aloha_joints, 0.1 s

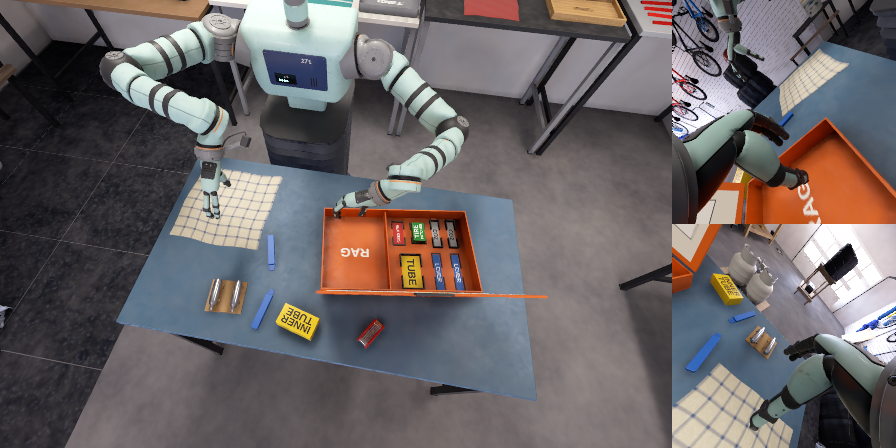R joints 98 55 -74 107 -145 94 -132, 557 -100 190, 0 0 -100, 100 0 0, 81, tips 13 -10 103, 18 89 104, 3 90 105. L joints 46 65 -24 101 128 -84 -18, 498 230 122, 3 -13 -99, -25 96 -13, 48, tips 13 -9 105, 18 -69 105, 3 -69 105. Torso joints 212. Base. Camera 961 256 879, -49 -7 -87, -17 99 2
[0.798, 1.136, -0.422, 1.762, 2.227, -1.459, -0.318, 0.59, 0.013, -0.009, 0.105, 0.018, -0.069, 0.105, 0.003, -0.069, 0.105, 1.709, 0.963, -1.291, 1.864, -2.534, 1.643, -2.298, 1.00, 0.013, -0.010, 0.103, 0.018, 0.089, 0.104, 0.003, 0.090, 0.105, 0.212, 0.000, 0.000, 0.000]

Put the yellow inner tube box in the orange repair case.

[0.804, 1.127, -0.426, 1.772, 2.211, -1.444, -0.300, 0.59, 0.013, -0.008, 0.105, 0.018, -0.069, 0.105, 0.003, -0.069, 0.105, 1.709, 0.963, -1.291, 1.865, -2.534, 1.643, -2.298, 1.00, 0.013, -0.010, 0.103, 0.018, 0.089, 0.104, 0.003, 0.090, 0.105, 0.212, 0.000, 0.000, 0.000]
